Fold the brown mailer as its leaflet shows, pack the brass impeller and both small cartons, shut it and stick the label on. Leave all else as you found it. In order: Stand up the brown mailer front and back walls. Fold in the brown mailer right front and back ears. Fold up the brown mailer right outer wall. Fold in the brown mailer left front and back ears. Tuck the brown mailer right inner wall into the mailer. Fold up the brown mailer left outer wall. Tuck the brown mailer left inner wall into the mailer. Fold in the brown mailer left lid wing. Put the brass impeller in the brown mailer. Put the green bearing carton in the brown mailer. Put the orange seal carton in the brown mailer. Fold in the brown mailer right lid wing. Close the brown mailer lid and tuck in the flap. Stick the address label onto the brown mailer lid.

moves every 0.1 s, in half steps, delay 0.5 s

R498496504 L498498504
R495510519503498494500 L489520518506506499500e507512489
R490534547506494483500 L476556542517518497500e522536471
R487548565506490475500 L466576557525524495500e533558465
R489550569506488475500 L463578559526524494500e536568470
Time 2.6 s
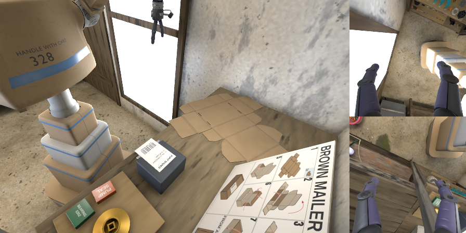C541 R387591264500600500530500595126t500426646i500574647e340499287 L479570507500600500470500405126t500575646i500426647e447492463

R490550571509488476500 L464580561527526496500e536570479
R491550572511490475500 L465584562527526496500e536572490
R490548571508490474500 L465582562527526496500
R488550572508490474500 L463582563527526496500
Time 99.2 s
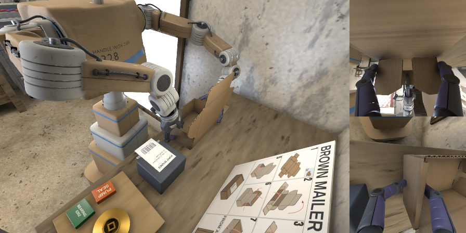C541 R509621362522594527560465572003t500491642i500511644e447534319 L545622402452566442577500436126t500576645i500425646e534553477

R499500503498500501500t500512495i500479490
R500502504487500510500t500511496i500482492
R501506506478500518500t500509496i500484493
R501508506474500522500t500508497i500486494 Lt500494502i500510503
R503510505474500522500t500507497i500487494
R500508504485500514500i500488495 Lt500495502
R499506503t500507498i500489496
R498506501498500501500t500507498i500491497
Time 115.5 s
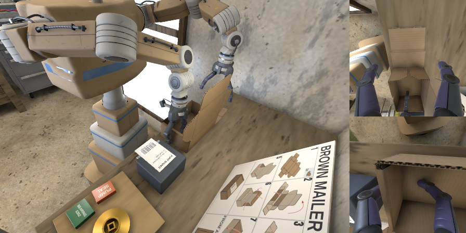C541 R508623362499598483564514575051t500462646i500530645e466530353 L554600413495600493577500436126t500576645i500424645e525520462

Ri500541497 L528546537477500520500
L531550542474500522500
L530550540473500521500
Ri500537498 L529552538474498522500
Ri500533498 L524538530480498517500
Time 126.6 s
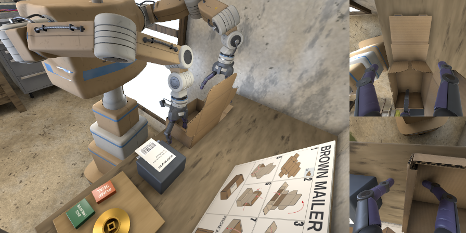C541 R509623363501599484564512576061t500461646i500539645e466530351 L553600412495600493576500435126t500577645i500424646e524520460

L532548539475500521500
L532550539475500521500
L528550537475500521500
Ri500520503 L526548533475500521500
L518528522483500515500
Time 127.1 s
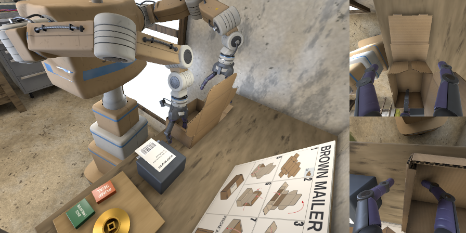C541 R509623363501599484564511576061t500461646i500539646e466530351 L555603414490599488576500435126t500577645i500424646e528524466

hold
L497498499
hold
L497498499
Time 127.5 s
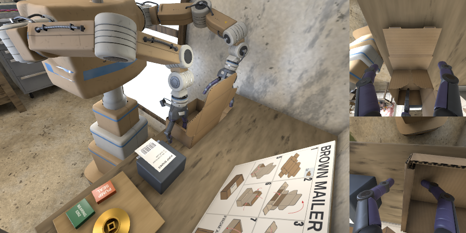C541 R509623363501599484564511576059t500461646i500538646e466530351 L562615422474592470576500435126t500577645i500424646e533536474

hold
Ri500521502
L496498498
hold
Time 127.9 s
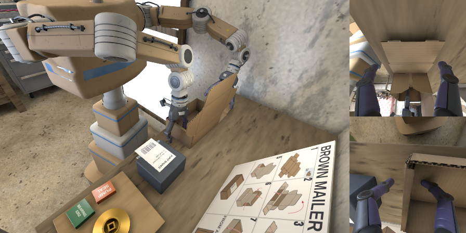C541 R509623363501599484564511576059t500461646i500538647e466530351 L563617424470589466576500435126t500577645i500424646e533538474

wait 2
L513512502500502500500t500496502i500502501
Ri500522501 L526526505500506500500t500491503i500509503
L524528505499508498500t500495502i500504502
L516522504t500501499i500499500
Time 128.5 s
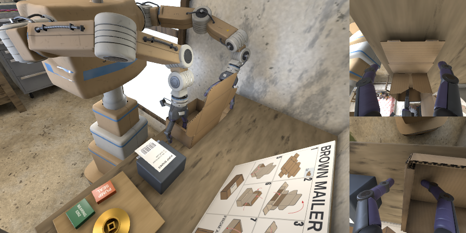C541 R509623363501599484564511576059t500461646i500537647e466530351 L563617423470589466576500435126t500577645i500424646e533538474

L506520503i500496499
L501516502
L497508499500500500500
Lt500501500
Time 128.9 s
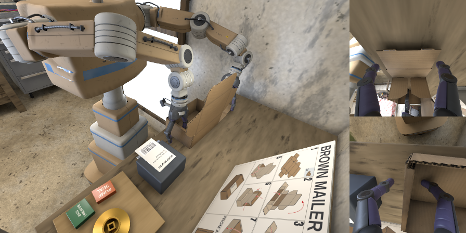C541 R509623363501599484564511576060t500461646i500538646e466530351 L568622424469589467573500432124t500570648i500430648e531545468

L496502500
Lt500501500
Lt500495500i500507500
Lt500488500i500513500
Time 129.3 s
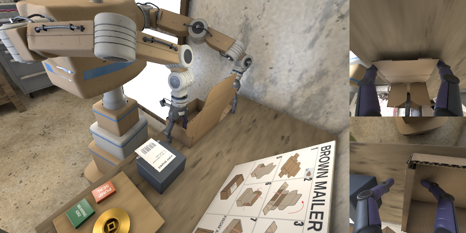C541 R509623363501599484564512576060t500461646i500538646e466530351 L569625425469589466573499431126t500574646i500426646e531549467

hold
Ri500521502 Lt500487501i500500501
Lt500488501
Lt500489501
L492502502503500501500t500494501i500504501
Lt500498502i500514503
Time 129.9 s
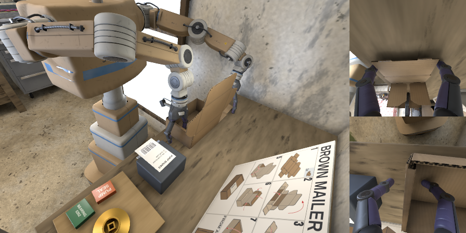C541 R509623363501599484564512576060t500461646i500538646e466530351 L569625425469589466573499431126t500571645i500429645e530550467

Ri500520502 Lt500493504i500523505
Lt500487504i500527505
L494504501i500524505
Lt500485502i500523504
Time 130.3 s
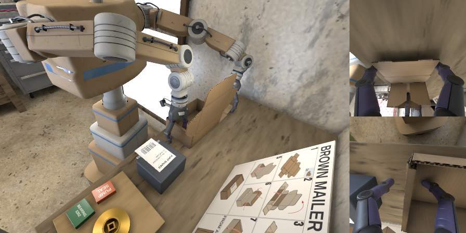C541 R509623363501599484564511576060t500461646i500539646e466530351 L570625424469589466573499431122t500565645i500426646e531549467

Lt500486502
hold
Ri500519502
L494502501
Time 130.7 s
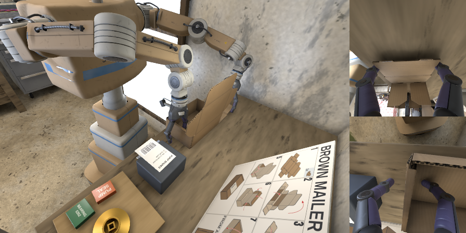C541 R509623363501599484564512576060t500461646i500539646e466530351 L569625425469589467573499431118t500566646i500431647e531549467

L495492499503500498500
L492480498507500496500
Ri500519503 L491470496506500494500
L490466494508500493500
L485458490511500491500e494462485
L482450485515500489500e492454482
L477448481515500486500e486452485
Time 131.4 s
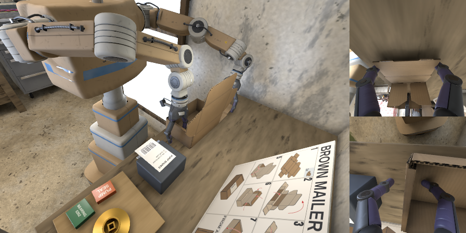C541 R509623363501599484564512576060t500461646i500538646e466530351 L569623425471590469573500431118t500566646i500432647e531546467

Ri500520502 L474448478517502485500e484450481
L470450476517502485500e481456476
L469454474515500486500e478462474
Ri500520502 L465456472515500486500
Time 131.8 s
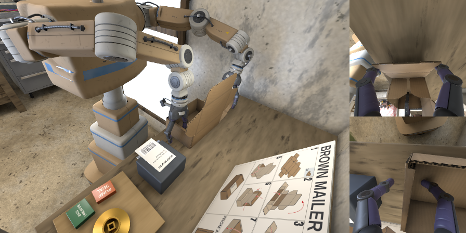C541 R509623363501599484564512576059t500461646i500537646e466530351 L568615423477594475573499432118t500566646i500431647e530537466

L465464472515500486500
L476476482509500492500
L490488494
Ri500520502
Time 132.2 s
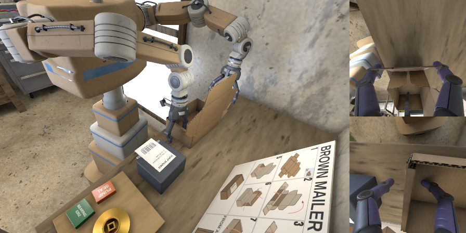C541 R509623363501599484564511576060t500461646i500538646e466530351 L563605418488598486573499431118t500566646i500431647e527526462

hold
hold
L497498502t500490502i500516503
Lt500497501i500504501
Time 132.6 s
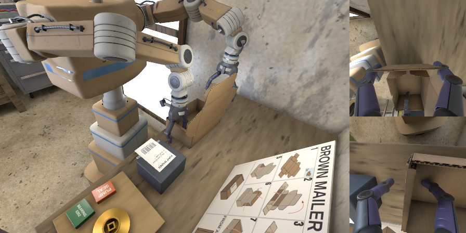C541 R509623363501599485564511576060t500461646i500538646e466530351 L558600414495600493573499431118t500566646i500432647e523522457

Lt500501500i500499500
Lt500503500i500496500
Lt500506500i500495500
Lt500509499i500493499
L498498501t500506499i500496499
hold
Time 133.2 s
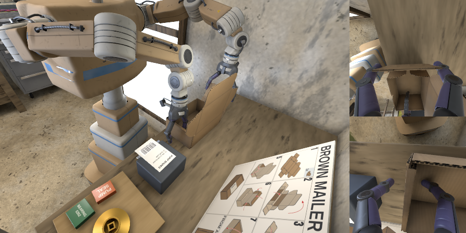C541 R509623363501599484564511576060t500461646i500538646e466530351 L558600414494600493573499431121t500568646i500430646e523522457

hold
hold
hold
hold
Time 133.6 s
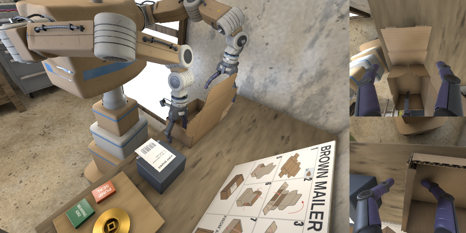C541 R509623363501599484564511576060t500461646i500538646e466530351 L558600414494600493573500431126t500576645i500424646e523522457

L520510535489496509500t500493501i500508501
L541524566479490519500t500486501i500513501
L550530582474488522500t500487501
Ri500519502 L550528577474488522500t500490500i500512500
L541532566474488522500t500494500i500512500
L531536554476488519500t500495500i500512500
L516542532487492510500t500495500i500512500
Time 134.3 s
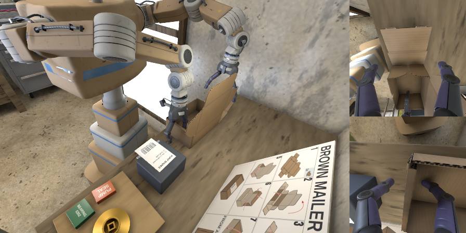C541 R509623363501599485564511576061t500461646i500539646e466530351 L561602418490599488574499433126t500573646i500428646e528525466

L502544511t500494500i500512500
L487532489t500493500i500512500
L475514477t500492500i500512500
L470492473500500500500t500492500i500512500
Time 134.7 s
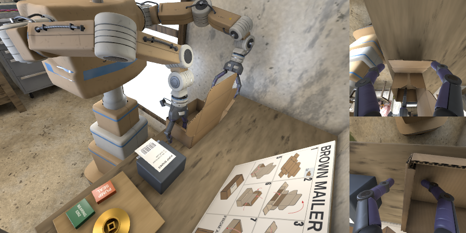C541 R509623363501599484564511576060t500461646i500538646e466530351 L571609434476591467580500440099t500559646i500443647e534535477

L469474471t500492500i500512500
Ri500521501 L470456473t500492500i500512500
L469444471t500492500i500499500
L465446467t500489500i500497500
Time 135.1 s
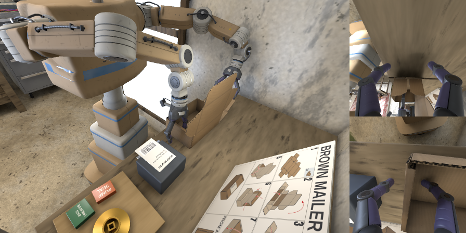C541 R509623363501599484564511576060t500461646i500538646e466530351 L571617435474589463582500442078t500552646i500457647e535539479

Ri500521502 L462454462t500488500
L456468456t500488500
L452484454t500494498i500515497
L451498452t500484494i500533490
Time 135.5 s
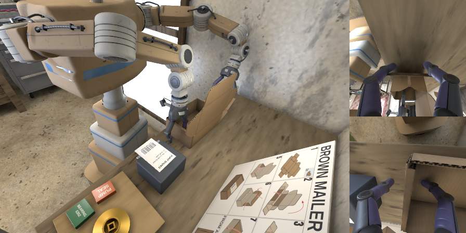C541 R509623363501599484564512576060t500461646i500538646e466530351 L566611429474589463582500442057t500542646i500469647e535533482

L451512452t500474489i500547480
L453526456t500472488i500542479
L461532460t500511505i500481508
L477522476i500469512
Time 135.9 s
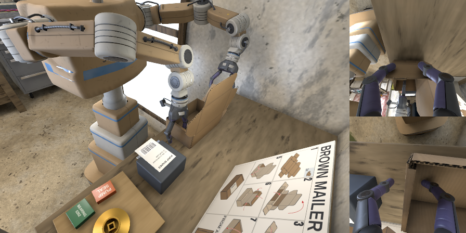C541 R509623363501599484564512576060t500461646i500538646e466530351 L557603420474589463582500442046t500528647i500465647e534530482

L489506493i500463512
Ri500520502 Li500471505
Lt500501500i500479503
hold
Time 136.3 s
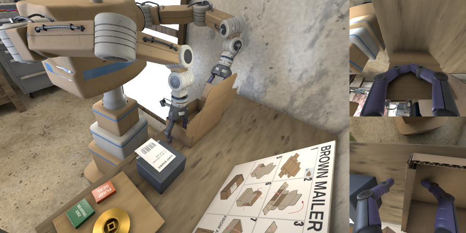C541 R509623363501599484564512576060t500461646i500538646e466530351 L548607410474589463581500442000t500511640i500500636e534534479

R487522498 L490498499i500488501 B501502498
R486522499494498506500 L484498500500498500500i500490501 B503504495
R485522502494496506500 L481498504500496500500i500493500 B505506492
R482522501494496506500 L477498504498496501500i500495500 B507509491
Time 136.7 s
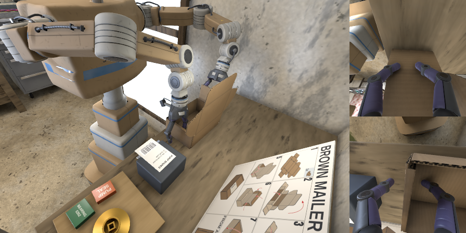C541 R509623363501599484564512576060t500461646i500538646e466530351 L546609408474589463582500442038t500526646i500471647e534535479

R479522500494496506500 L477498504498496501500i500496500 B507510490
R480522502494496506500 L478498506498496501500i500498501 B507509489
R482522501 L480498505501496502500i500500501 B507508491
R484522500496498505500 L483498503501496502500i500501501 B505507493
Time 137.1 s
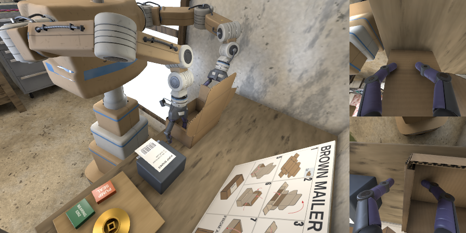C541 R509623363501599484564512576060t500461646i500538646e467530351 L546609408474590463581500442041t500525646i500467648e538535481

Ri500520503 Li500502500 B503504496
R490520499494498506500 Li500504500
L496498498i500505499
Li500506499
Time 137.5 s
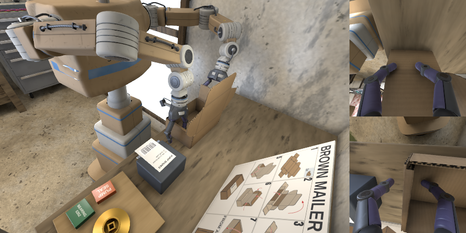C541 R509623363501599484564512576060t500461646i500538646e468529350 L546609408474589463581499442041t500525646i500468648e544536484

R492522498 Li500507499
Ri500521502 Li500507499
Li500506499
hold
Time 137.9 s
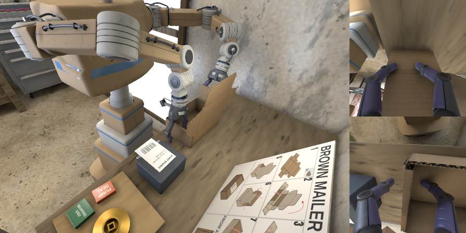C541 R509623363501599484564512576059t500461646i500537646e468529350 L546609408474589463581500442040t500525646i500468648e546537484

Ri500522502
hold
hold
R497506499498500501500
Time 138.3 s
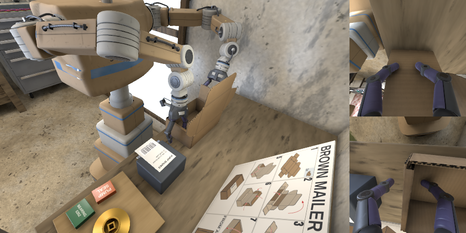C541 R509623363501599484564512576059t500461646i500537646e468529350 L546609408474589463581500442034t500525646i500474647e546537484

R496512498498500504500
R497516499 Li500499500
Ri500518500
hold
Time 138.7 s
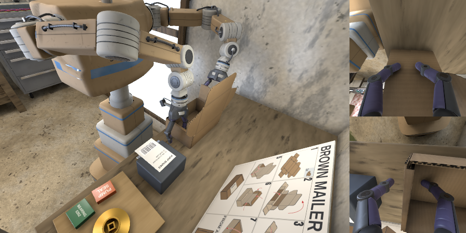C541 R509623363501599484564512576059t500461646i500537646e468529350 L546609408474589463581500442032t500525646i500477646e546537485

Ri500517500 L499498498i500498500
hold
Ri500516500 L501496502500502500500t500506500i500492500
Ri500515500 L523488519498516501500t500513500i500482500
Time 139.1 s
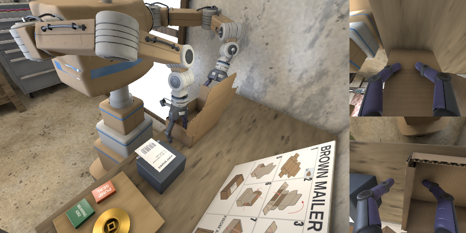C541 R509622363501599485564511576063t500461646i500541648e468529349 L546609408474589463581500442031t500525646i500477646e546537485

L545476538498526501500i500480500
Ri500514501 L553458548506520494500t500508500i500483500
L550444550514508487500i500490499
Ri500514502 L542440545517498485500i500501500e482432485
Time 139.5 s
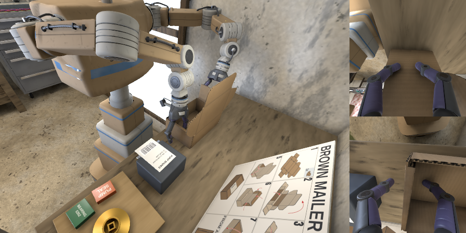C541 R509622363501599485564511576063t500461646i500541647e468529349 L547608408473589463581500442034t500526646i500475646e546537484

Ri500513502 L534446538518494487500i500506500e478432483
L524462530516484495500e484458484
Ri500512502 L518480519512472505500e491484489
L513492514510466508500i500502500e495492491
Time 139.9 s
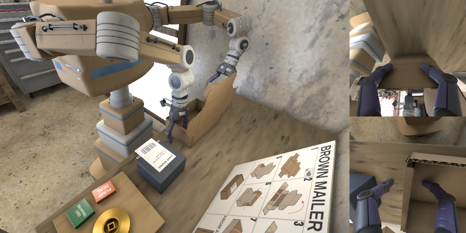C541 R509623363501599485564511576062t500461646i500541646e468529349 L558600418472591470573500431066t500538646i500455646e545528483

Ri500511502 L508498509508464509500
L507500508508464509500
Ri500511503 L508502509508466509500
Ri500510503 L507502508508466509500
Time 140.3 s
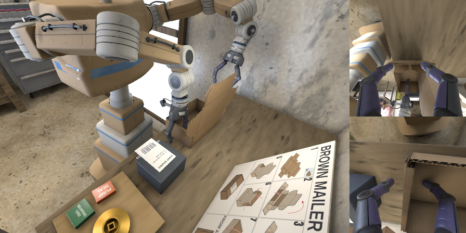C541 R509623363501599485564511576062t500461646i500540646e468529349 L564592425478595477581505441061t500538646i500461646e542518481

L507502508508466509500e498502489
L507500508508468509500
Ri500510502 L505500509508466509500
L505502509509466511500e499504491
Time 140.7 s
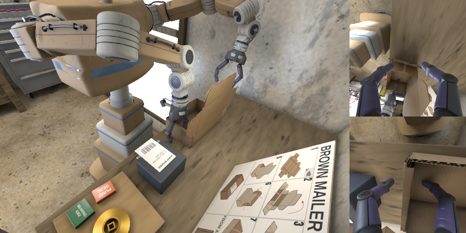C541 R510623363501599485564511576062t500461646i500540646e468529349 L567593427477594477593514465061t500538646i500461646e542519481

L508500509508466509500
L507498508508466509500
Ri500509502 L507500508508466509500
L507502508510466508500e499506491
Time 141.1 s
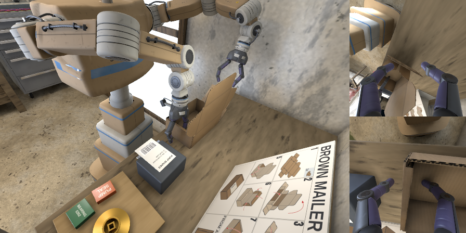C541 R510623363501599485564511576061t500461646i500539647e468529349 L569593429476594476597523492061t500538646i500461646e542520481

L505502509508466509500e500506496
L505500509508466509500e499508491
L507500508508466509500e500506493
Ri500508502 L507500508508466509500e500506493
